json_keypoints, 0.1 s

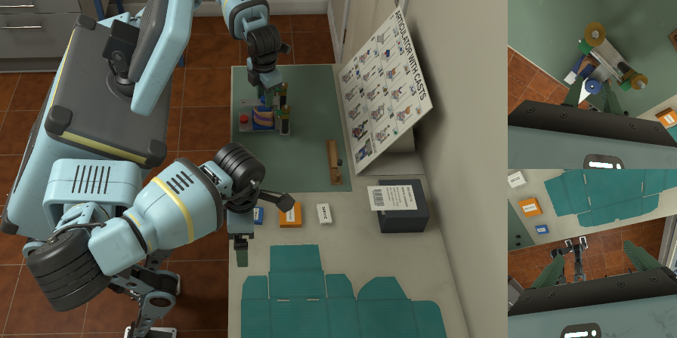R 375 -328 278, 0 0 -100, 0 -100 0, 110. L 440 242 103, 1 0 -100, 50 -87 0, 34. Base. Camera 397 -911 1206, 0 63 -78, 100 -2 -1
{"right": {"points": [375.1, -327.8, 397.7, 375.2, -262.8, 277.7, 375.2, -392.8, 277.7]}, "left": {"points": [438.9, 241.0, 223.4, 453.8, 218.0, 103.5, 426.8, 265.1, 103.4]}, "base": [0.0, 0.0, 0.000]}

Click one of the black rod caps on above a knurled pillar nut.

{"right": {"points": [375.0, -327.8, 397.6, 375.1, -262.8, 277.6, 375.2, -392.8, 277.6]}, "left": {"points": [438.7, 239.9, 229.3, 453.8, 217.0, 109.4, 426.5, 263.9, 109.3]}, "base": [0.0, 0.1, 0.000]}
